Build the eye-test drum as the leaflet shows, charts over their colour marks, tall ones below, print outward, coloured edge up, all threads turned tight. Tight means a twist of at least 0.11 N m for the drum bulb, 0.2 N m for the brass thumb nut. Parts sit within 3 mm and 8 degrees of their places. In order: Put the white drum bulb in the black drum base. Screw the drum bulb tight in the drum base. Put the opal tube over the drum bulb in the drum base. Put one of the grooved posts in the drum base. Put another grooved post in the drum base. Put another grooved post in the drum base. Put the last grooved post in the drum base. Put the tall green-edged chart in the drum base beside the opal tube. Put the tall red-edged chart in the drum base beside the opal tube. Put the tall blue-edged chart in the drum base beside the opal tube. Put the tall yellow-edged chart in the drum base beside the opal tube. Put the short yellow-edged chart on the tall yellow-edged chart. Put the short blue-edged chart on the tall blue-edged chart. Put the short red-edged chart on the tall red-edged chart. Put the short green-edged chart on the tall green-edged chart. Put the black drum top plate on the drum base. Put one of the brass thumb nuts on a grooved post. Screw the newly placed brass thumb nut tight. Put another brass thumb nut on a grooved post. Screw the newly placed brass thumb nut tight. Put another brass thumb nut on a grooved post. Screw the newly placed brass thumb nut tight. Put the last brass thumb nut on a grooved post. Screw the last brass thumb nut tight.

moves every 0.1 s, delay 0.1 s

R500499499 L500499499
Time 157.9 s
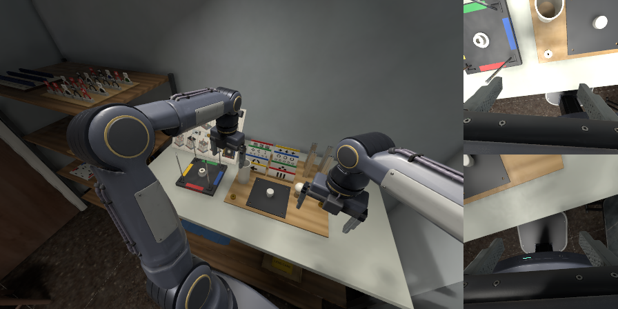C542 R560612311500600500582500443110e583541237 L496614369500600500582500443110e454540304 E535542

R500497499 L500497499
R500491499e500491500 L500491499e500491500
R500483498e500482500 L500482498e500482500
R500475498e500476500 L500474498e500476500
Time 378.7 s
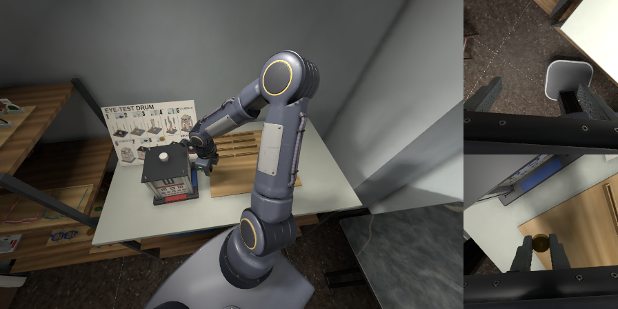C553 R474658352500600500519500598023e528546331 L363611259500600500574500568110e416537204 E458552

R472467523500457500500
R472469524500456500500
R470470525501456500500
R469472526501458500500
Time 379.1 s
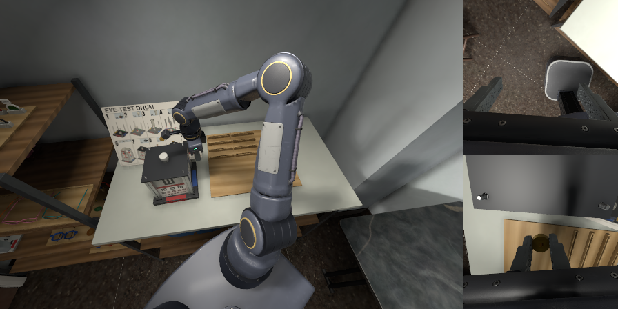C553 R463645362500600500458500591023e527549334 L363611259500600500574500568110e417537204 E458552

R469475525501462500500e485518521
R473481523500472500500
R477489520500481500500
R485500513500490500500
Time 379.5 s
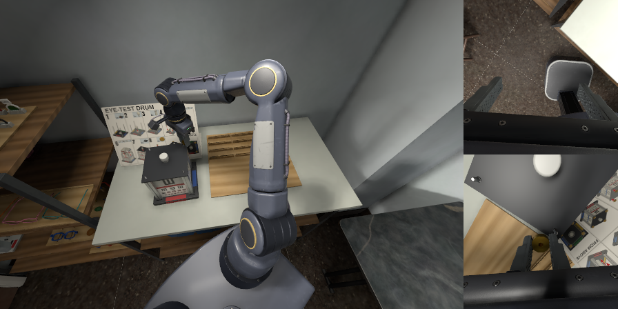C553 R450636372500600499421501561023e521556342 L363611259500600500574500568110e417537204 E458552

R491509507
R497508503501499501500
hold
hold
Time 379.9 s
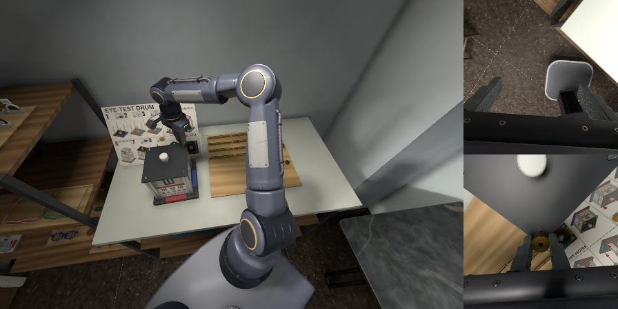C553 R447638375500600500417500556023e517560345 L363611259500600500574500568110e417537204 E458552

hold
R501500499
R501502499
R501503499
R501504499
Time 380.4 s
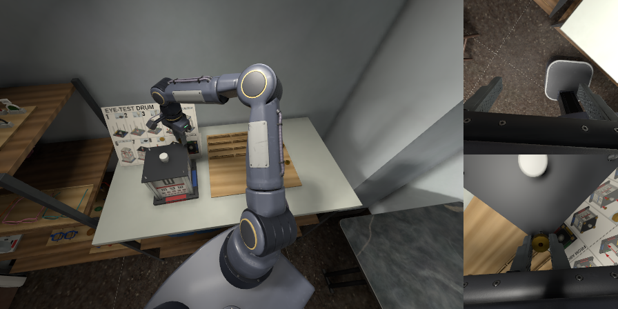C553 R447639375500600500417500556023e517559345 L363611259500600500574500568110e417537204 E458552

R501504499
R501504499
R501504499
R501504499
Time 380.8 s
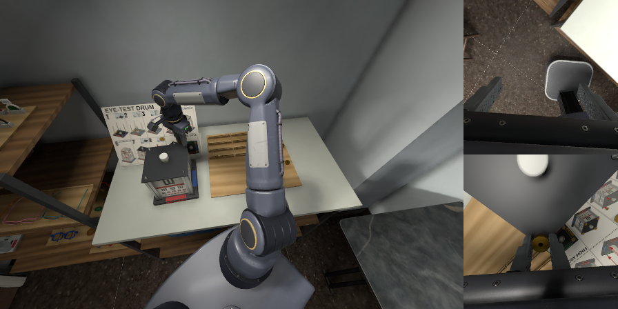C553 R447641375500600500417500556023e517560346 L363611259500600500574500568110e417537204 E458552

R501505499
R501504499
R501504499
hold
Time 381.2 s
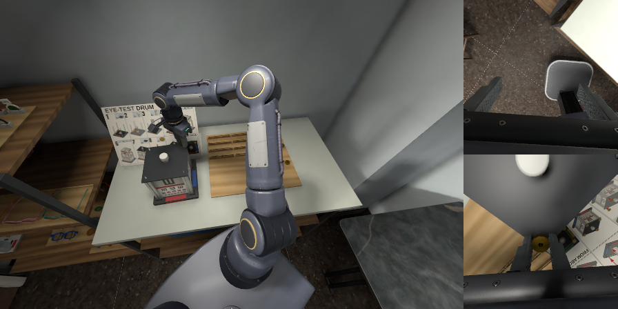C553 R447643375500600500417500556023e517560346 L363611259500600500574500568110e417537204 E458552

hold
R501500500500513500500
R501501500500529500500
R501501500500544500500
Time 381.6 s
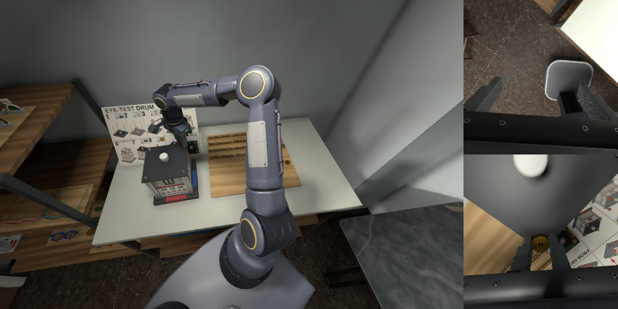C553 R447643375500600500421500561023e516560346 L363611259500600500574500568110e417537204 E458552

R501501499500553500500
R501501499500557500500
R501501499500558500500
R501501499500559500500e493495494
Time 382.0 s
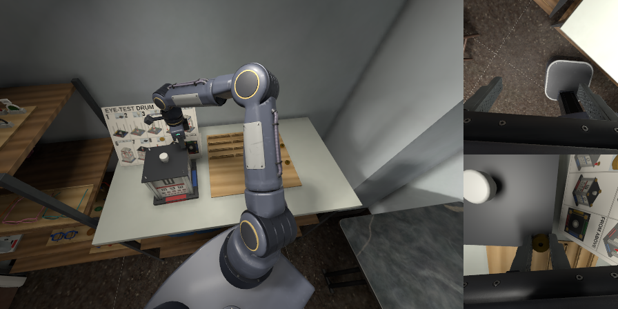C553 R447643375500600500478500598023e513557343 L363611259500600500574500568110e417537204 E458552

R501501499500559500500 L501499499
R501501499500559500500
R501501499500558500500
R501501499500559501500
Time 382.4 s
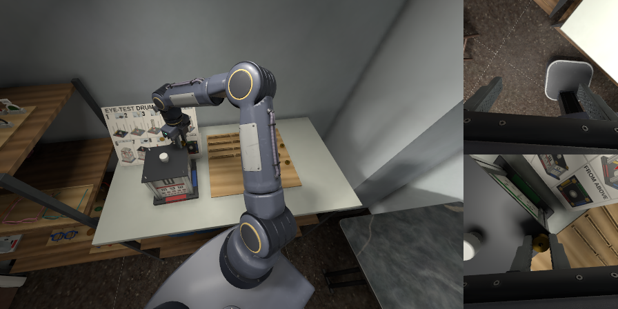C553 R447643375500600500557499582023e510555340 L363611259500600500574500568110e417537204 E458552

R501501499500559501500
R501501499500560500500
R501501499500558500500
R501501499500559501500e492497494
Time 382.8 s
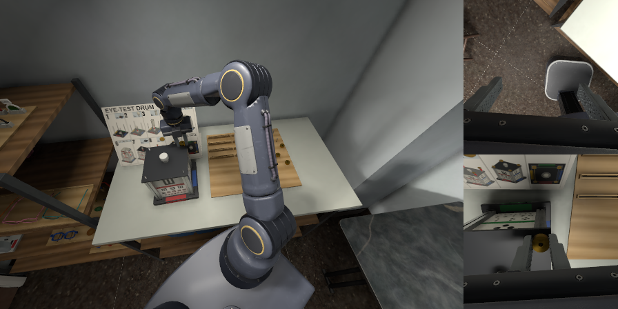C553 R447643375500600500599499513023e507552336 L363611259500600500574500568110e417537204 E458552

R501501499500559501500
R501501499500558501500
R501501499500558500500
R501501499500559500500
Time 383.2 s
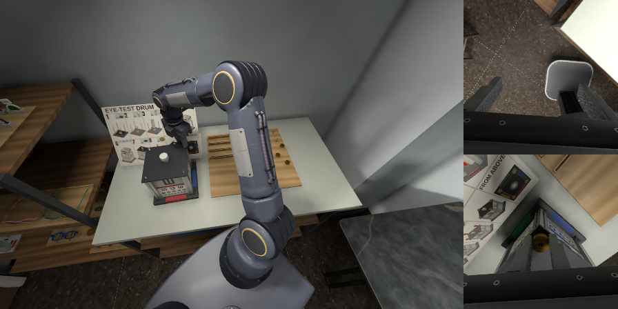C553 R447643375500600500577500436023e503550332 L363611259500600500574500568110e417537204 E458552

R501501499500557501500
R501501499500547500500
R501501500500530500512
R501501500500504500500
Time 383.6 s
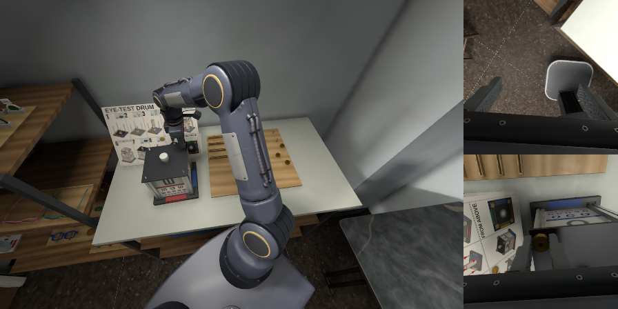C553 R447643375500600500512500401023e499548329 L363611259500600500574500568110e417537204 E458552

R501501500500478500500
R501500500500457500500e510504509
R501499499500444500500
R501498499500439500500
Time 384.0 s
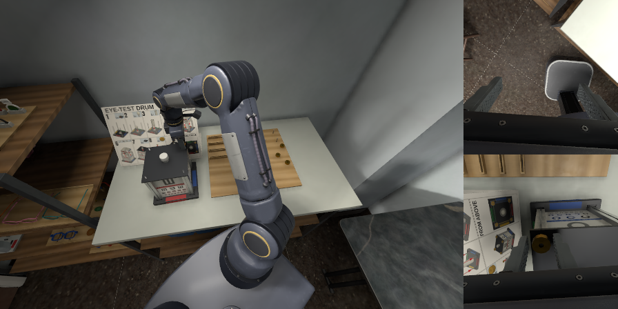C553 R447644375500600500532500405035e500549330 L363611259500600500574500568110e417537204 E458552

R500499499500438500500
R500499499500438501500
R501500499500437500500
R501499499500439500500
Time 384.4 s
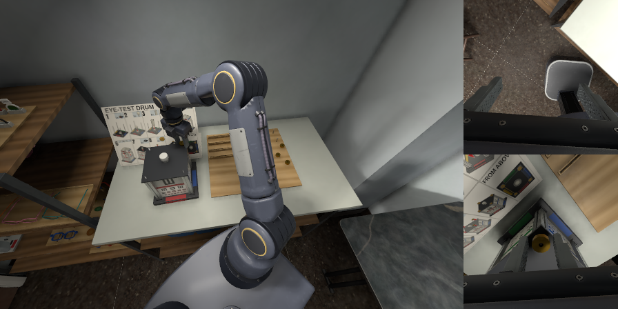C553 R447643375500600500593500464035e505551334 L363611259500600500574500568110e417537204 E458552

R501499499500439500500
R501499500500439500500e510508512
R501500499500439500500
R501500499500439500500
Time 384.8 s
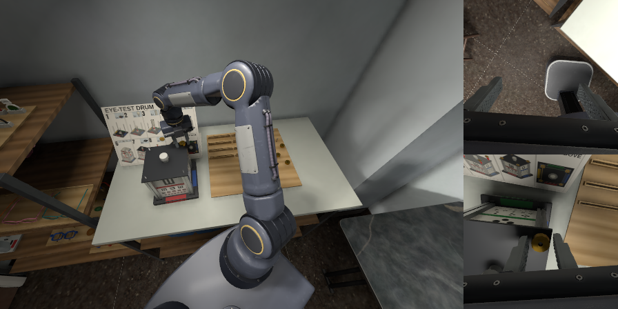C553 R447643375500600500587500549035e509553338 L363611259500600500574500568110e417537204 E458552

R501499499500438500500
R501499500500438500500
R501499500500439500500
R501500499501438500500
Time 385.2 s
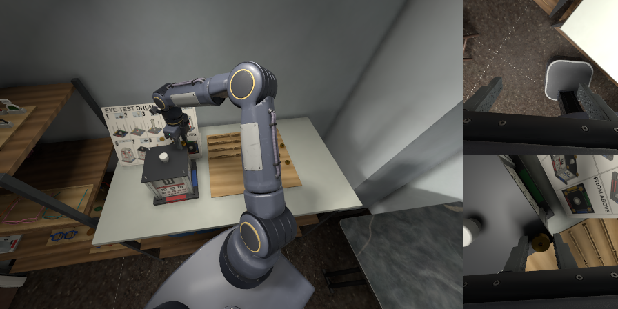C553 R447643375500600500519500598035e512556341 L363611259500600500574500568110e417537204 E458552

R500499499501438500500e508511511
R501499499500438500500
R501499500500439500500
R501500499500438500500
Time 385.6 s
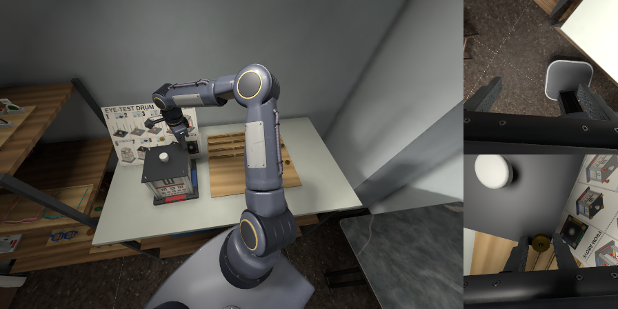C553 R447643375500600500437500578035e516560345 L363611259500600500574500568110e417537204 E458552

R500500499500441500479
R501499499500453500500
R501499499500465500500
R501499499500481500500
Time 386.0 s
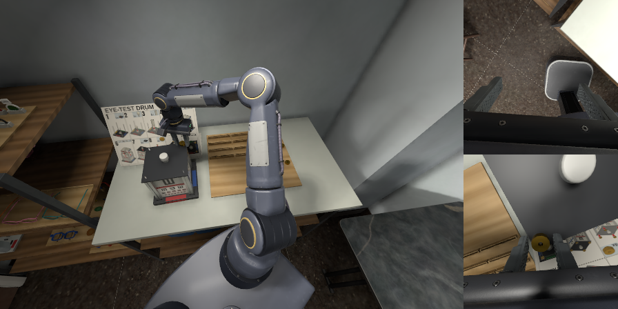C553 R447643375500600500400500509035e518563348 L363611259500600500574500568110e417537204 E458552

hold
hold
hold
hold
hold
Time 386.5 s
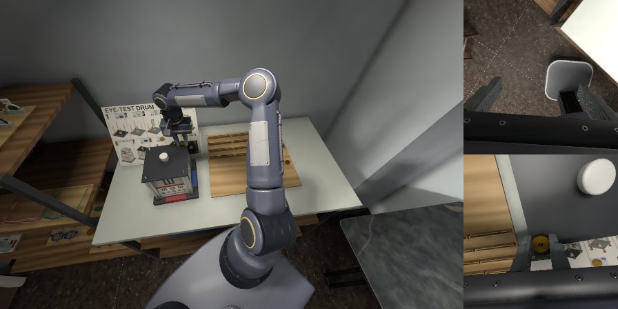C553 R447643375500600500400500492023e518564349 L363611259500600500574500568110e417537204 E458552

R501499500501513500500
R501499500501528500500
R501500499500544500500e496495496
R501500499500553500500
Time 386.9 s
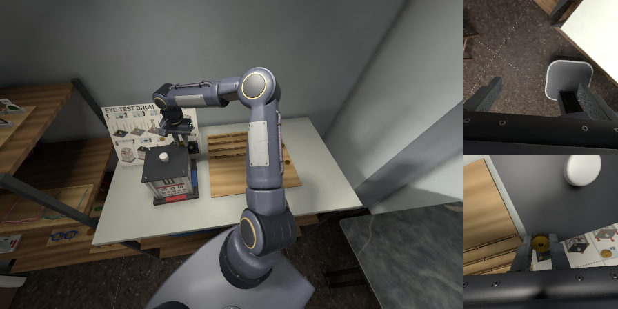C553 R447643375500600500401500517023e517563348 L363611259500600500574500568110e417537204 E458552

R501500499500557500500
R501500500500558500500
R501500500500559500500
R501500500500559500500
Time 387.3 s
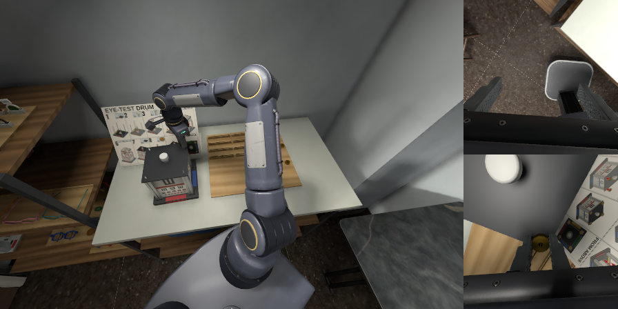C553 R447643375500600500444500583023e515559345 L363611259500600500574500568110e417537204 E458552

R501500499500559500500e494494493
R501500499500558500500
R501500499500557500500
R501500499500558500500
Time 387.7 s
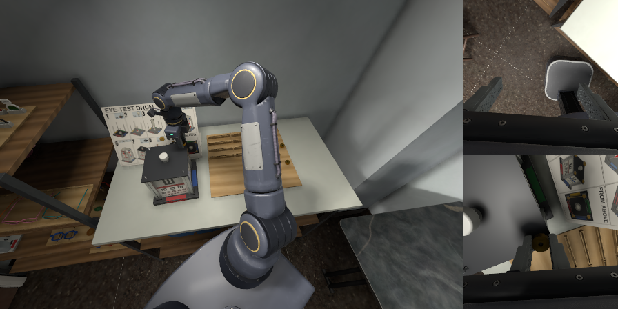C553 R447643375500600500524500597023e512556342 L363611259500600500574500568110e417537204 E458552

R501500499500559500500
R501500499500559500500
R501500499500559500500
R501500499500558500500e493496494
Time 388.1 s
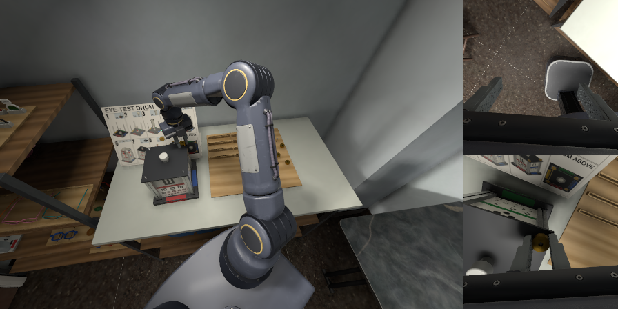C553 R447643375500600500588500548023e509553338 L363611259500600500574500568110e417537204 E458552

R501500499500559500500
R501500499500558500500
R501500499500558500500
R501500499500556500500
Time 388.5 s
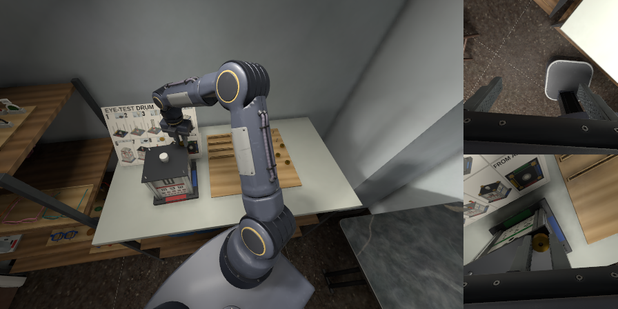C553 R447643375500600500595500467023e506551335 L363611259500600500574500568110e417537204 E458552

R501500499500545500500
R501500499500529500512
R501500499500503500500
R501500499500477500500
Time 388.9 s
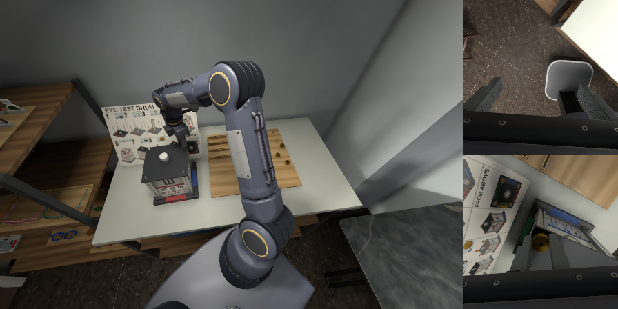C553 R447643375500600500563500423023e502549331 L363611259500600500574500568110e417537204 E458552

R501500500500456500500
R501499500500444500500e511506511
R501499500500439500500
R501499499500439500500
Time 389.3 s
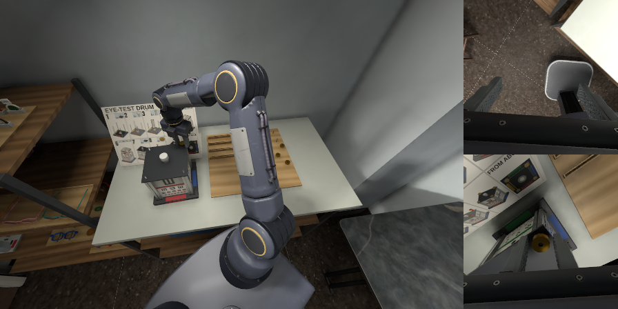C553 R447643375500600500597500476035e505551334 L363611259500600500574500568110e417537204 E458552

R501499499500439500500
R501499499500437500500
R501499500500438500500
R501499500500439500500
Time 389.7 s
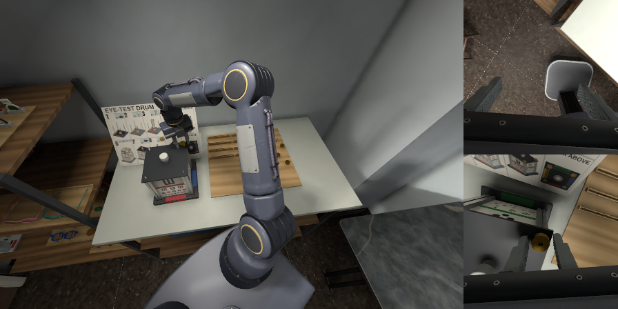C553 R447643375500600500580500559035e509553338 L363611259500600500574500568110e417537204 E458552

R501499500500438500500e509509511
R500499499500437500500
R501500499500439500500
R501500499500438500500
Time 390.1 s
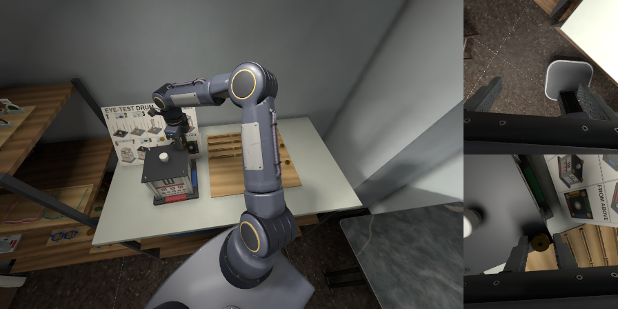C553 R447643375500600500506500600035e512556342 L363611259500600500574500568110e417537204 E458552

R501500499500439500500
R500499499500438500500e508511511
R501499499500438500500
R501499500500438500500
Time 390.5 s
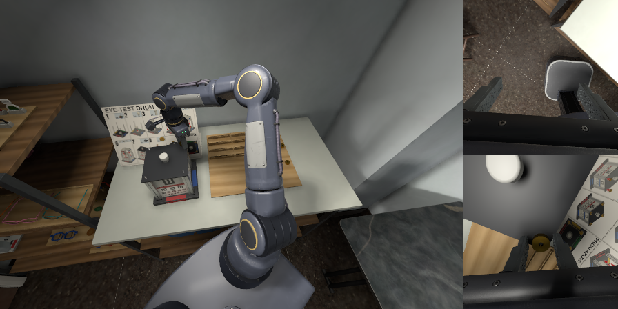C553 R447643375500600500427500568035e515560345 L363611259500600500574500568110e417537204 E458552

R501500500500439500500
R500499499500438500500
R501500499500438500500
R501499499500441501479e507513509
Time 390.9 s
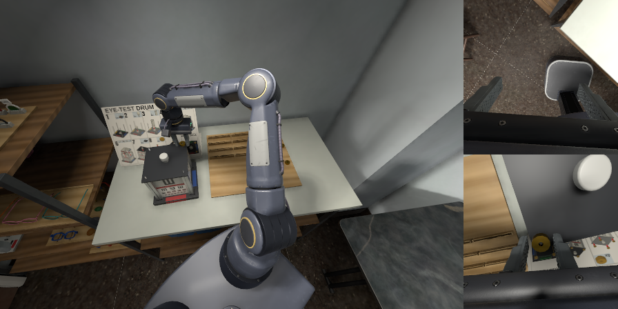C553 R447643375501600500401501487035e518564349 L363611259500600500574500568110e417537204 E458552

R501499499500452501500
R501500499500466500500
R501500499501481500500
hold
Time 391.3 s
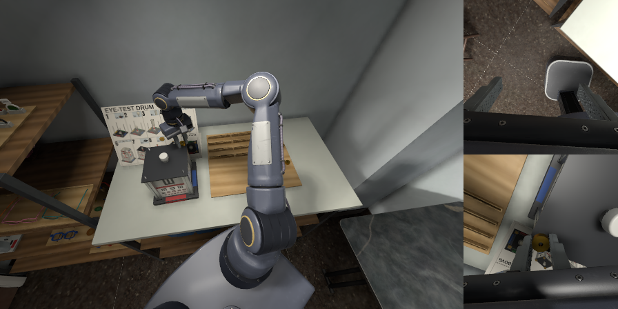C553 R447643375500600500427500432024e520567351 L363611259500600500574500568110e417537204 E458552

hold
hold
hold
R501500500500514500500
R501500500500529500500
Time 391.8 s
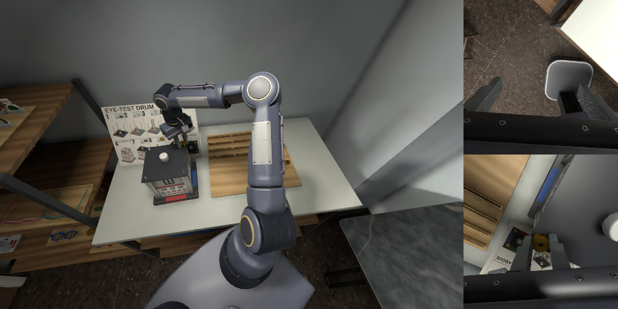C553 R447643375500600500427500431023e520568352 L363611259500600500574500568110e417537204 E458552

R501500500500545500500
R501500500500553500500
R501500500500559500500e494492494
R501500500500558500500
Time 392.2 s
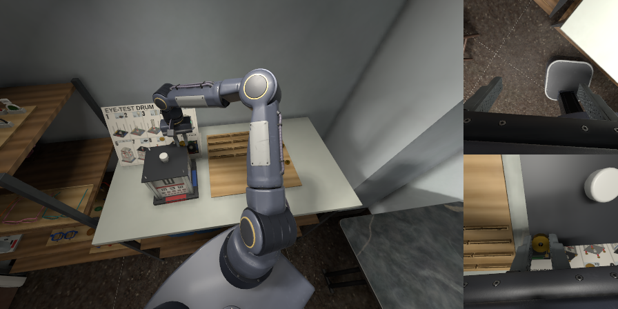C553 R447643375500600500401500490023e518564349 L363611259500600500574500568110e417537204 E458552

R501500500500559500500
R501500500500560500500
R501500500500560500500
R501500499500560501500
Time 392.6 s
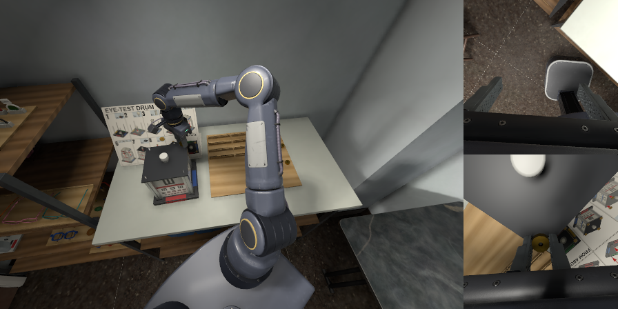C553 R447643375500600500426500568023e516561346 L363611259500600500574500568110e417537204 E458552

R501500499500559501500e495494494
R501500499500560500500
R501500499500560500500
R501500499500559500500
